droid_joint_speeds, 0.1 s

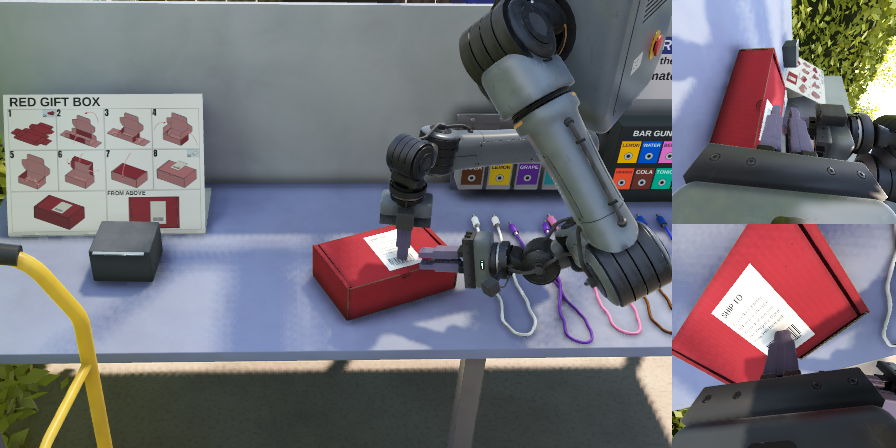R joints -2 -7 -51 97 -29 -102 -36, 240 114 93, 0 0 -100, -90 -44 0, 0. L joints -47 11 -51 102 70 25 -89, 174 146 121, 94 28 -21, 25 -14 96, 12. Torso joints 574. Base. Camera -338 1250 997, 45 -70 -56, -83 -55 2

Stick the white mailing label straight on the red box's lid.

[0.03, -0.02, -0.16, -0.05, 0.07, 0.01, 0.18, 1.00, 0.00, 0.00, 0.00, 0.00, 0.00, 0.00, 0.00, 0.87, 0.001, 0.000, 0.000, 0.00]
